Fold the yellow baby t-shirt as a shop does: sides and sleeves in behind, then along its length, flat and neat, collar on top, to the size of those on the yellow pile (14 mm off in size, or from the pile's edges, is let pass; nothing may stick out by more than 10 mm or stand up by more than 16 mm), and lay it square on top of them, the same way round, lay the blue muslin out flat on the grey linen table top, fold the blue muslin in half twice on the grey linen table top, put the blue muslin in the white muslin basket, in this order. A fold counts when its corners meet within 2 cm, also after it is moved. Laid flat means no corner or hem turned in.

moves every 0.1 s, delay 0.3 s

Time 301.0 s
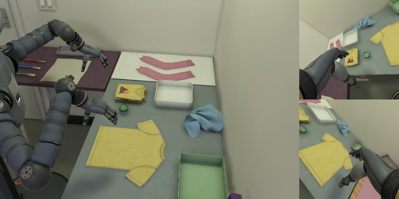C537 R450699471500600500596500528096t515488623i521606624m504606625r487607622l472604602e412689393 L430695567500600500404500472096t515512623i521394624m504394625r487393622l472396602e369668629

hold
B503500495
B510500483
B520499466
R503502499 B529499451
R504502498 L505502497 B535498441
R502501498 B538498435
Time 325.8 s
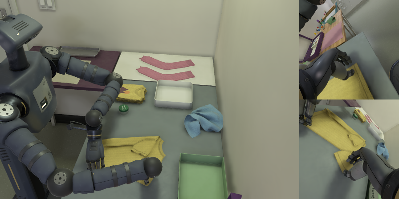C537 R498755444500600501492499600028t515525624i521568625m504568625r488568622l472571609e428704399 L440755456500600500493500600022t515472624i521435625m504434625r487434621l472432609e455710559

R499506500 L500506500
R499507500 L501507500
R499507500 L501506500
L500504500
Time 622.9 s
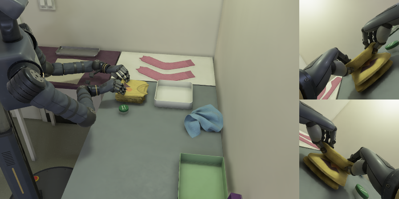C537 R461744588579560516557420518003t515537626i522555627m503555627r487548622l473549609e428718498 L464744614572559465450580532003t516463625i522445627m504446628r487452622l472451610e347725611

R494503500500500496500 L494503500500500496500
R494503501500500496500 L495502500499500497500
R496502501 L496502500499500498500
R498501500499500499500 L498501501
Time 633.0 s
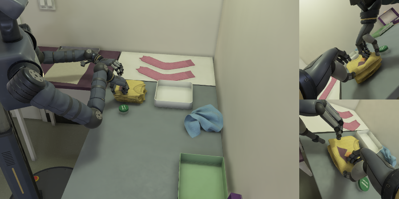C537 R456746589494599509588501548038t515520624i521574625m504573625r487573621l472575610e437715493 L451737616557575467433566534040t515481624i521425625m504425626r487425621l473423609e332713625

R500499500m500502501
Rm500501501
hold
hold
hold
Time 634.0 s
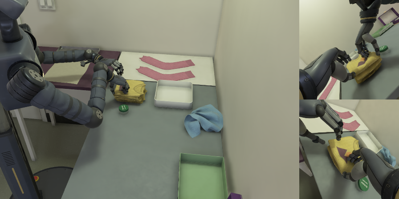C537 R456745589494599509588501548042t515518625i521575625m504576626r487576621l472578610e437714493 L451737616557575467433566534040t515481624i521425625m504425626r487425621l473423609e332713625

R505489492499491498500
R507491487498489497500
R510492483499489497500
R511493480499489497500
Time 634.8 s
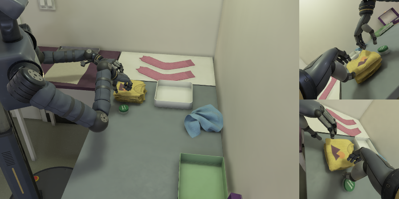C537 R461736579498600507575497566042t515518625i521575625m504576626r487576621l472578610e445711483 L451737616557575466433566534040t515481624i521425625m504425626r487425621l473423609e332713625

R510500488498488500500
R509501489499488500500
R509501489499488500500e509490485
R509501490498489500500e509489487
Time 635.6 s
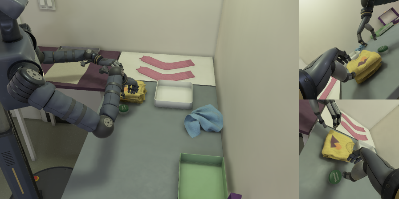C537 R470736569500600502546499589042t515518625i521575625m504576626r487576621l472578610e453705468 L451737616557575467433566534040t515481624i521425625m504425626r487425621l473423609e332713625

R503501497499496500500
hold
hold
hold
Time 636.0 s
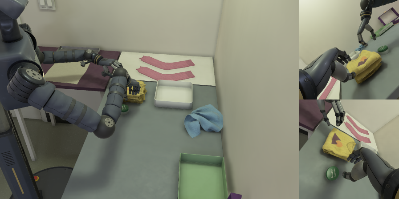C537 R472737567500600500536500593042t515518625i521575625m504576626r487576621l472578610e455703465 L451737616557575467433566534040t515481624i521425625m504425626r487425621l473423609e332713625

R499500500500501500500t500492500i500508501m500508500r500508500l500508500 L501499500t500508500i500492500m500492500r500491500l500492500
R499500500501503500500t500486500i500514501m500514500r500514500l500514499 L502498501500500502500t500514500i500486500m500486500r500486500l500487500
R500500500501505500500i500512500m500512500 L503498502500499503500
R500499500501506501500 L504497503500499504500t500507500
R499499501502507501500 L505496502500499505500l500499500
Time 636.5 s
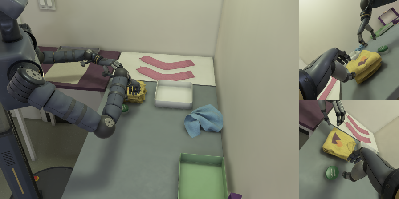C537 R473737566500600500536500593045t515517625i521577625m504577626r487578621l472580610e455702465 L451737616557575467433566534044t515482624i521424625m504424626r487423621l473421609e333713625

R499499501502508500500 L506496503500498506500
R500499501502510500500 L508495504500498507500
R500499501503512501500 L509495504500498507500
R499499501503513501500 L510495505500498508500
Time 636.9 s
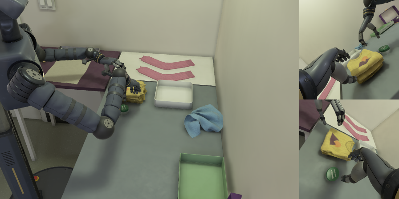C537 R472737567499600503544498590069t515505625i521589625m504589626r487589621l472592608e454704465 L453736617552579467429562533068t515495624i521412625m504412626r487412621l473410609e334710629

R499499501503514500500 L510496505499497509500
R499500501503515500500 L510496505500497510500
R499500501503515501500 L511497505500497510500
R499500501503515501500 L512497505500497510500
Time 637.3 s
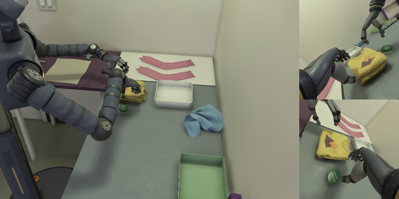C537 R472736567499600507559495580070t515504625i521589625m504589626r487590621l472592608e451707466 L456735619544584468421553531068t515495624i521412625m504412626r487412621l472409609e339705634

R499499502503515501500 L511497504500498510500
R499500502503514501500 L511498504500498510500
R499500502503514500500e494506508 L512499504500497509500
R499501502503515501500 L512500504499496509500
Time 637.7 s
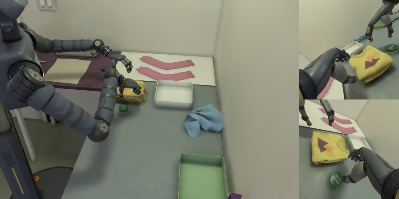C537 R472736568500599512576492564070t515504625i521589625m504589626r487590621l472592608e447711468 L461733621532590470412540526068t515495624i521412625m504412626r487412621l472409609e346700638

R499501502504515503500 L512500503499495508500
R499501503504515504500 L513501503500495508500
R499502503503516503500 L514503503500495508500
R499503503503516503500 L514504504500495508500
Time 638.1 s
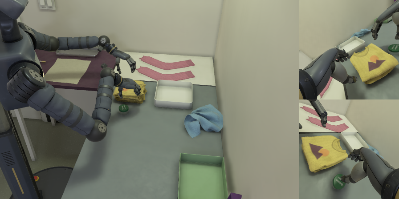C537 R472736569502599517589491545070t515504625i521589625m504589626r487590621l472592608e444714472 L465733623520593470406527522068t515495624i521412625m504412626r487412621l472409609e355697639

R499503503504515503500 L514504503500495508500
R499504503504515503500 L514505503500495508500
R500505503504516503500 L513506503500495508500
R500505503504516503500e492503513 L511506502499495508500
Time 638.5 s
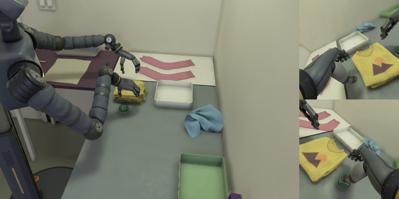C537 R471737571501598522597494522070t515504625i521589625m504589626r487590621l472592608e439718478 L471735625510595470402515514068t515495624i521412625m504412626r487412621l472409609e364696638

R499505502503515503500 L509506501499495508500
R499505502503513503500 L506507501500495507500
R499506502503510502500 L505507500500496505500
R500507502501506501500 L503509500500498503500
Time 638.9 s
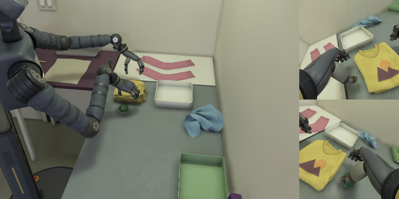C537 R471739572502596528600499497070t515504625i521589625m504589626r487590621l472592608e434720483 L476737626501595469400503507068t515495624i521412625m504412626r487412621l472409609e373695636

R500509502 L502510499
R500510501 L501510499
R500510501 L501510498e501500499
R500510500 L501510498
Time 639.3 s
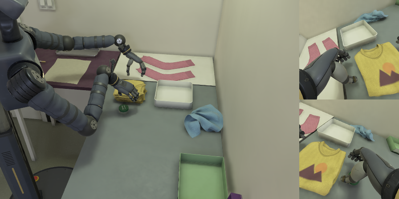C537 R471742573504595531598502482070t515504625i521589625m504589626r487590621l472592608e431721487 L479741626494595469400494501068t515495624i521412625m504412626r487412621l472409609e378694634

R500509500 L501509499
R500507501 L500507499
R500506501 L500506499
R500505500 L500505499
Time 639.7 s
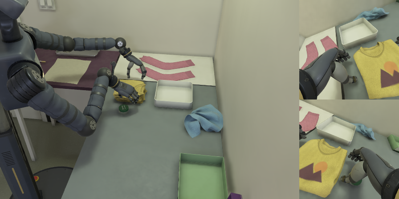C537 R471746574503595531598502482070t515504625i521589625m504589626r487590621l472592608e430722487 L479745626494595469400494501068t515495624i521412625m504412626r487412621l472409609e379695633

R500503500
L499501500
hold
L500500500
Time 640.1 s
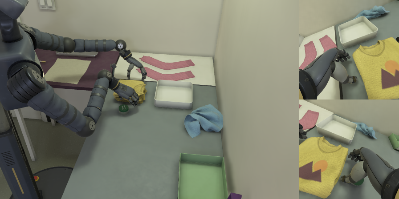C537 R471749574503595531598502482070t515504625i521589625m504589626r487590621l472592608e429722486 L479748625494595469400494501068t515495624i521412625m504412626r487412621l472409609e379696632

hold
hold
R500500501 L500499498
R500500502 L499499496
R500500502 L499500496
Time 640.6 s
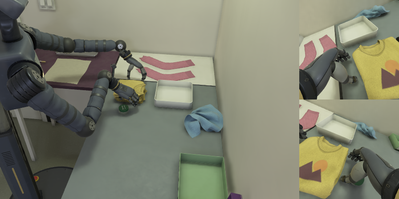C537 R471749574503595531598502482070t515504625i521589625m504589626r487590621l472592608e429722486 L479749625494595469400494501068t515495624i521412625m504412626r487412621l472409609e379696632

R500500502 L499500496
R500500503 L500500495
R501500503 L500500496
R501499502 L500499496
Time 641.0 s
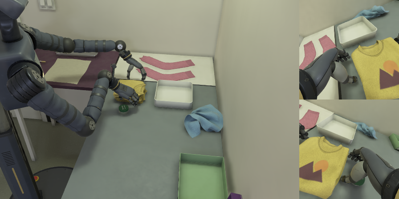C537 R471750575503595531598502482070t515504625i521589625m504589626r487590621l472592608e429722487 L479748624494595469400494501068t515495624i521412625m504412626r487412621l472409609e379696632

R500499502 L499499496
R500500503 L499500496
L499500496
R500500501
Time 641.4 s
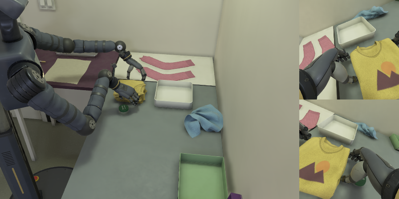C537 R471749576503595531598502482070t515504625i521589625m504589626r487590621l472592608e429722488 L479748622494595469400494501068t515495624i521412625m504412626r487412621l472409609e379697632

hold
hold
L500499499
L500499497
R500500501 L500499497
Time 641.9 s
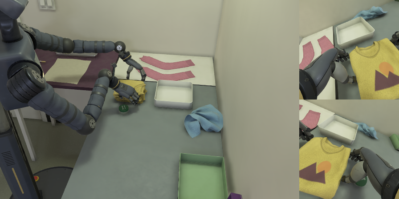C537 R471749577503595531598502482070t515504625i521589625m504589626r487590621l472592608e429721489 L479748621494595469400494501068t515495624i521412625m504412626r487412621l472409609e378697632

L500499497
L499499497
L499499497
hold
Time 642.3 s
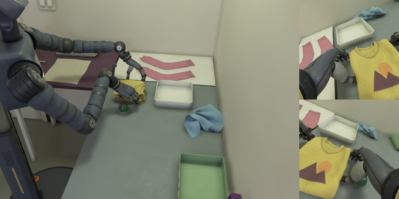C537 R471750577503595531598502482070t515504625i521589625m504589626r487590621l472592608e429721489 L479748620494595469400494501068t515495624i521412625m504412626r487412621l472409609e378697632

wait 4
R500499499 L500499501
R500499498 L501499503
R500500496 L501500505
R500500495 L501500505
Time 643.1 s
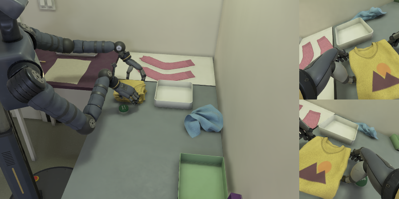C537 R471750577503595531598502482070t515504625i521589625m504589626r487590621l472592608e429721489 L478748619494595469400494501068t515495624i521412625m504412626r487412621l472409609e378697632

R499499495 L500499506
R499498494 L500499507
R499497493500499500500 L501499507
R499497492500497499500 L501498505
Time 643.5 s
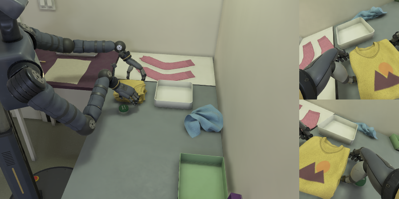C537 R471749576503595531598502482070t515504625i521589625m504589626r487590621l472592608e429722488 L479748621494595469400494501068t515495624i521412625m504412626r487412621l472409609e378697632

R500497492500494498500e507500486 L501498505500501499500
R501496492500493498500 L500498505500502499500
R501494491500492498500 L500497505499502499500
R501493491500492498500 L500496505499502499500
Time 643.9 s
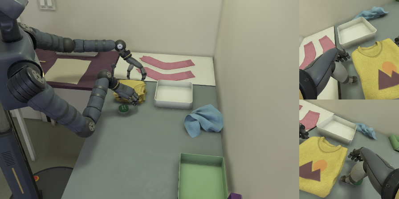C537 R471748573504595531599502484070t515504625i521589625m504589626r487590621l472592608e429723485 L479747624494595469400494501068t515495624i521412625m504412626r487412621l472409609e379696632

R502492490500492497500 L501495505499502499500
R503491489499492497500 L501494504500502499500
R503490489499492498500 L501494504500502499500
R504489490500492498500 L501493504499502499500
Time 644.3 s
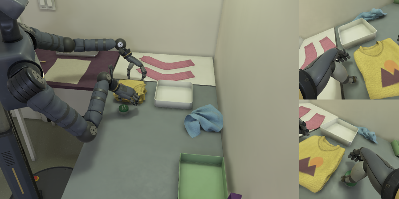C537 R471746569503595531600498496070t515504625i521589625m504589626r487590621l472592608e432722478 L479746626495595468400496504068t515495624i521412625m504412626r487412621l472409609e379696632

R505489489500492498500 L501493504499502499500
R505488488500493497500 L500493503
R504488489500493497500 L500493502499501499500
R503489491500494498500 L500493502499502499500
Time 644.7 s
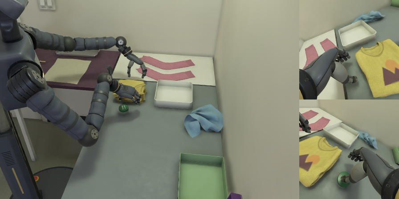C537 R473741565503595531599494508070t515504625i521589625m504589626r487590621l472592608e435721471 L480743628495594467400498507068t515495624i521412625m504412626r487412621l472409609e380695633

R503491493500495499500 L500494502
R503494494500497499500 L501496501
R502496496500498499500 L501497500500500499500
R501498498 L500498500
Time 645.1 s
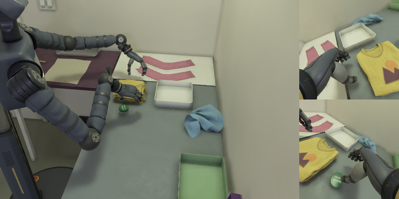C537 R475736560504595531598490519070t515504625i521589625m504589626r487590621l472592608e438719464 L480740629496594466401499510068t515495624i521412625m504412626r487412621l472409609e381694633

hold
hold
hold
R500500501500501501500t500507500i500491500m500492500r500491500l500492501 Lt500491500i500508500m500508500r500509500l500509500
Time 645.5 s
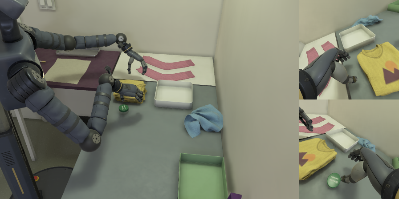C537 R476734558504595531597489522070t515504625i521589625m504589626r487590621l472592608e439718461 L480739629497594466401500510068t515495624i521412625m504412626r487412621l472409609e381693633

R499501503500502501500t500510500i500488500m500488500r500488500l500488501 L501501499t500488500i500512500m500512500r500512500l500512500
R499501505500503501500t500510500i500488500m500488500r500488500l500488500 L501501499500499501500t500488500i500512500m500512500r500512500l500511500
R499501507500504501500t500510500i500488500m500487500r500488500l500490500 L501501499500498501500t500490500i500512500m500513500r500512500l500512500
R499501509501506502500t500509500i500488500m500487500r500488500l500489500e500501513 L501502499500497501500t500491500i500512500m500513500r500512500l500513500
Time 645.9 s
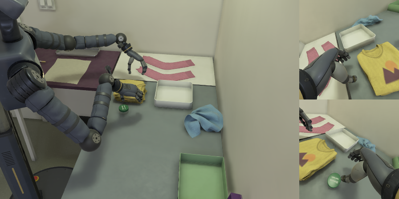C537 R476734558503595531597490521062t515508625i521584625m504585626r487585622l472586610e439718462 L480739629497594466401500510059t515490624i521416626m504416626r487416621l473416610e381693633

R499503510501507502500t500509500i500489500m500488500r500488500l500489500 L501503499500497501500t500491500i500512500m500512500r500512500l500511500
R499503511501509502500t500511500i500495500m500494500r500495500l500495500 L501503499500496501500t500490500i500506500m500506500r500505500l500505500
R499504512501510502500t500502499m500498499r500496500l500496500 L501503498500496501500t500499499m500502499r500504500l500502500
R498505512501510503500t500506498i500495499m500497499 L501504498500496501500t500495499i500505499m500503499l500501500
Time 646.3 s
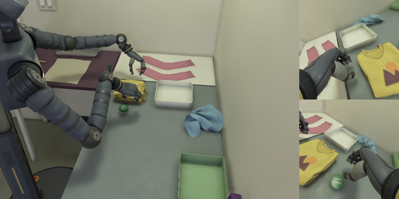C537 R475735562503595531599492514033t515520625i521568626m504568626r487569622l472571610e439719466 L481740629496594466400499507030t515478625i521432626m504433626r487432621l472432609e381693633

R498505512501510503500t500501500i500499500m500499500 L502504497500495502500t500500499i500501500m500501500r500501500
R499505511501510503500t500507499i500497499m500498500 L501504497500495502500t500494499i500503499m500502500
R499506510501511503500t500511498i500496499m500498499 L501504497500496501500t501490498i500504499m500502499
R499507508501511502500t499502500i500501500m500501500 L500505498500496501500t501487497i500506498m500503499
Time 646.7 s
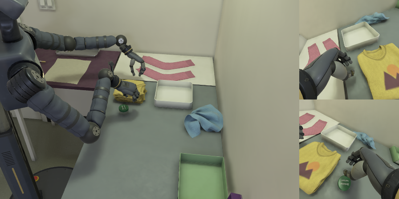C537 R475737567504595532600496499020t515527624i521563625m504563625r487564622l472566610e436720475 L481741628497594466400497501018t515471624i521438625m504438625r487438621l472435609e381694633

R498507507501510502500t500501500i500500501m501500500 L500504497500495501500t500503501i500499500m500499500
R498507506501510503500t500496502i500503501m500501501 L500504497500495502500t500502501i500499500m501500500
R499507505501510503500 L500504498500496502500t499507503i500495502m500498501
R499509503m500501500 L500504497i500497501
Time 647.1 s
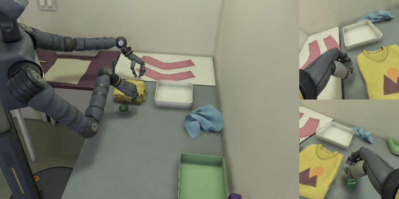C537 R474740571506594533598500482013t515534623i521561625m504562625r487563622l472566610e433721483 L482743627497594466400495494004t516461622i521443624m504440624r487437621l472435609e380695633

R499511502t500499500 L500505497
R498512502500500500500e499500498 L500506496t500501500
R499512502 L500506496
R500511501 L499505496
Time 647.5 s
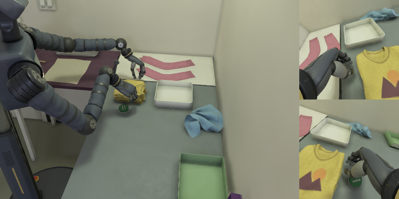C537 R474744573506594533596504472017t515531625i521563625m504563625r487563622l472566610e430721489 L482745626497594465401493489014t515468625i521438625m504438625r487437621l472435609e380696632

R499509502 L499504496
R499504503 L499502496
R500501503 L499500494
R501500504e504497503 L499500493
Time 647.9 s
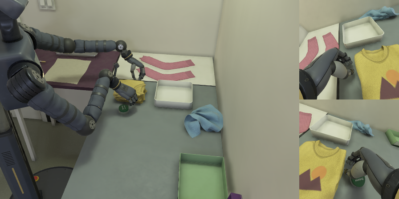C537 R473749574506594533596504472018t515530624i521563625m504563625r487563622l472566610e429722488 L481748624497594465401493489015t515468624i521438625m504438625r487437621l472435609e380697631

R501500505e507496503 L500500493
R501500505e507495502 L500500494
R500500504e506495502 L499499494
R500499503e504496502 L499499494
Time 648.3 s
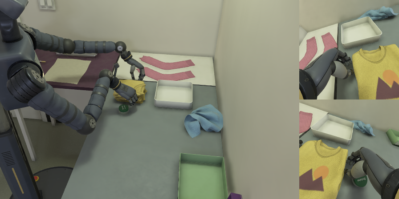C537 R473750576506594533596504472018t515530624i521563625m504563625r487563622l472566610e429721489 L481748622497594465401493489015t515468624i521438625m504438625r487437621l472435609e379697631

R500500503e502498502 L499500495
R500500503 L499500496
hold
L500499499
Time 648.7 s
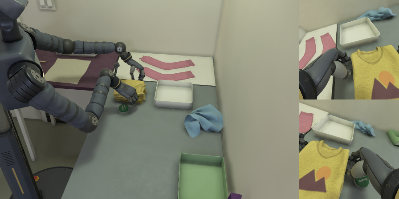C537 R474750578506594533596504472018t515531624i521563625m504563625r487563622l472566610e432719490 L481748619497594465401493489015t515468624i521438625m504438625r487437621l472435609e379698631

hold
hold
hold
L500500501
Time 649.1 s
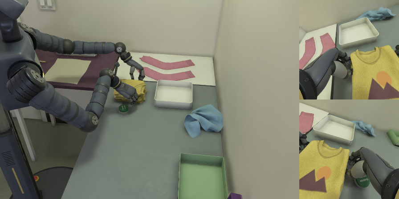C537 R474750578506594533596504472018t515531624i521563625m504563625r487563622l472566610e432719491 L481748618497594465401493489015t515468624i521438625m504438625r487437621l472435609e378698631

hold
R500499499 L500500502
R500499497 L500500503
R500499496 L500500505
R500499495 L501499505
R501498494 L501499506
